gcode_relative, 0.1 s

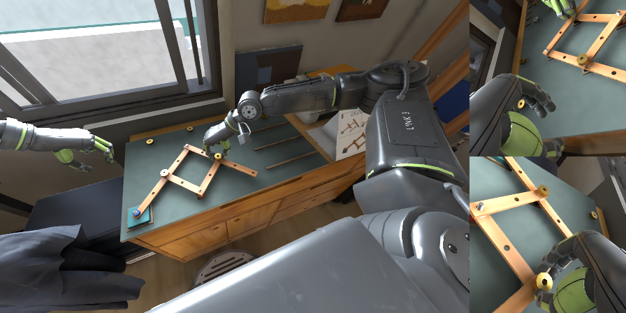R 450 -101 60, 0 -1 -100, 36 93 0, 18, tips 14 30 124, 24 62 125, 5 63 125, -10 42 56, -22 42 51. L 488 244 133, 0 0 -100, -34 94 0, 36, tips 14 -22 124, 23 -73 126, 6 -72 125, -10 -40 66, -21 -39 60. Base. Head -21 51. Camera 93 -27 499, 58 -23 -78, -36 -93 0

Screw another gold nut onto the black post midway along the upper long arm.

T1 G91 G1 X-0.5 Y-0.2 Z0.0 A-0.3 B0.6 C-6.3 S2.9
